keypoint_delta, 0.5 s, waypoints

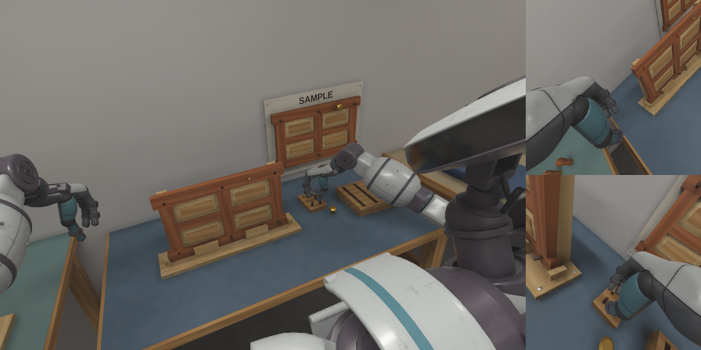R 159 733 1067, -13 99 -2, -70 -8 71, 24, tips 21 36 153, 34 80 154, 9 80 154. L -514 475 618, 0 100 0, 8 0 -100, 37, tips 22 -29 153, 33 -86 155, 9 -86 155. Base. Camera 1610, -4 50 87, 100 9 0

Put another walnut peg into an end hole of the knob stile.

R494535497502500504502500504t500500500i500500500m500500500 L500500500500499495499499504t500501500i500499500m500500500
